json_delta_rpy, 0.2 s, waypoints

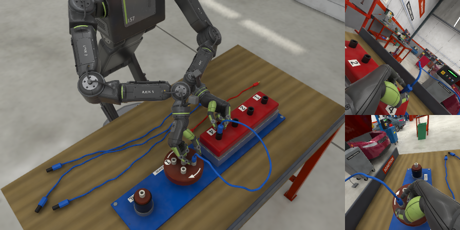R 661 -228 135, 73 14 -67, 1 -98 -19, 16, tips 15 25 124, 15 69 125, 6 44 74, -10 41 66, -21 39 59. L 642 -70 152, 73 -65 -23, -67 -74 -2, 6, tips 15 -28 124, 16 -55 126, 7 -44 69, -10 -41 61, -22 -40 55. Base. Camera 1037 -662 1004, -49 44 -76, 67 75 0

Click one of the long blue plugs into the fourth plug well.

{"right": {"position": {"x": 0.0, "y": 0.7, "z": 0.8}, "rotation": {"roll": 0.0, "pitch": 0.3, "yaw": 0.0}, "grip": 0.16, "thumb": {"thumb_x": 0.3, "thumb_y": 0.4, "thumb_z": -0.3}, "index": {"index_x": 0.0, "index_y": -0.2, "index_z": -0.5}, "middle": {"middle_x": -0.1, "middle_y": 0.2, "middle_z": 0.3}, "ring": {"ring_x": 0.0, "ring_y": 0.2, "ring_z": -0.2}, "little": {"little_x": -0.6, "little_y": 0.0, "little_z": -0.5}}, "left": {"position": {"x": -0.3, "y": 0.3, "z": -1.1}, "rotation": {"roll": 0.3, "pitch": -0.5, "yaw": 0.0}, "grip": 0.00, "thumb": {"thumb_x": -1.0, "thumb_y": -2.0, "thumb_z": -1.0}, "index": {"index_x": 0.0, "index_y": 3.0, "index_z": -1.0}, "middle": {"middle_x": 0.0, "middle_y": 0.0, "middle_z": -0.6}, "ring": {"ring_x": -0.1, "ring_y": -0.1, "ring_z": 0.1}, "little": {"little_x": 0.8, "little_y": -1.1, "little_z": -1.1}}, "base": {"forward": 0.3, "left": -0.1, "turn_left": 0.0}}
